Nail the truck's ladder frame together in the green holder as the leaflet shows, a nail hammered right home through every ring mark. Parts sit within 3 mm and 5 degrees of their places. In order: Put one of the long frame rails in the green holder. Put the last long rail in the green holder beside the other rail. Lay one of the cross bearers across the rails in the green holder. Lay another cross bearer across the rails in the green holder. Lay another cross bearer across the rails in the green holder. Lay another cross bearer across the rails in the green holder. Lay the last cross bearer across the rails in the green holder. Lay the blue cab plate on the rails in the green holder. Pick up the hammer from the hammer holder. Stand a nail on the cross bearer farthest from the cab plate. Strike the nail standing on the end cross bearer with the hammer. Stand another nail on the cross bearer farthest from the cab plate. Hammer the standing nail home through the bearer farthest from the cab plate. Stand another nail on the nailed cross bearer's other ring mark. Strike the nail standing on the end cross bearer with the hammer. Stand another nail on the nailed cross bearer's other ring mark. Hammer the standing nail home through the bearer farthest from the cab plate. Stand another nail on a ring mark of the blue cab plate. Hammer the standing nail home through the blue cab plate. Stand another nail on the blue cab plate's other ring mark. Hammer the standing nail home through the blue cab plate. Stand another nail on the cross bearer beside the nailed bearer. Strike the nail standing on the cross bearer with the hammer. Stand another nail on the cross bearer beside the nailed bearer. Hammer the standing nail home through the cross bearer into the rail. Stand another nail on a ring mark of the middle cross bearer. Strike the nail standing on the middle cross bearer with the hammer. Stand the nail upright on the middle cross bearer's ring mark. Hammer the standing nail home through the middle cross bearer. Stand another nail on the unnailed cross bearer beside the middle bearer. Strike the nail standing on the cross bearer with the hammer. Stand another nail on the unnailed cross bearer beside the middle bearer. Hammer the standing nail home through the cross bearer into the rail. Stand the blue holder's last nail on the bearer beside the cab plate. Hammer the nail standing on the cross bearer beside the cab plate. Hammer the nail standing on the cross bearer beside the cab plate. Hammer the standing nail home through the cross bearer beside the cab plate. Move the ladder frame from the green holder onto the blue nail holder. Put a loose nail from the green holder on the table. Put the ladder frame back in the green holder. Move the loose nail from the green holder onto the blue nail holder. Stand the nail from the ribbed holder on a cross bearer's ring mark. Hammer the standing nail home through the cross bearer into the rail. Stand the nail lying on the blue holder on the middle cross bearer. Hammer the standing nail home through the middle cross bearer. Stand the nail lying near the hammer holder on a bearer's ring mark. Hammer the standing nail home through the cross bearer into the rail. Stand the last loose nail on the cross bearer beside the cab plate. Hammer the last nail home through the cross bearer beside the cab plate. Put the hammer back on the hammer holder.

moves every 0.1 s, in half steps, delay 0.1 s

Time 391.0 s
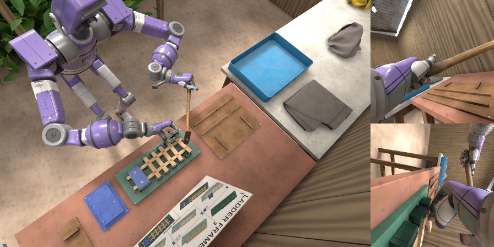C565 R508731338575547454552500585000t517540606i519551607m507545565r490543557e387709329 L528717392568561459430571492000t563403579i522463561m505459552r488459548e499710482

R500496500
R500494500
R500492500t501502499i501498499
R500488500m500499501r500499501
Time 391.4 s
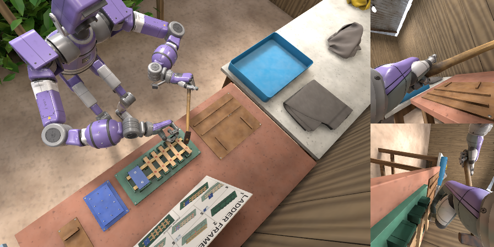C565 R508730338575547454552500585000t517540606i520551607m507545565r490543557e387708329 L528717392568561459430571492000t563403579i522463561m505459552r488459548e499710482

R500490500m500499502r500499502
Ri500499499m500499502r500499502
R500498500t500501499m500500502r500500502
hold
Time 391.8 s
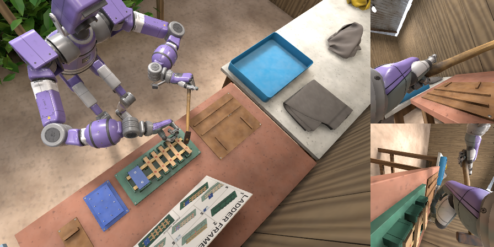C565 R508728338575547454552500585000t517540606i520551607m507544567r490542560e387708329 L528717392568561459430571492000t563403579i522463561m505459552r488459548e499710482

Rr500500501
R500488500
R500466500
R499452492500504500500
R497454475500514500500
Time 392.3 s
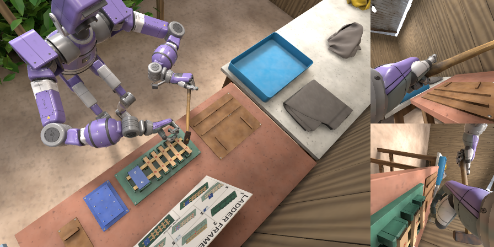C565 R508723337575547454553500585000t517539606i520551607m507544568r490542560e388705328 L528717392568561459430571492000t563403579i522463561m505459552r488459548e499710482

R495466455498524498500
R495480439496532498500
R493490431496536498500
R493492431496538498500
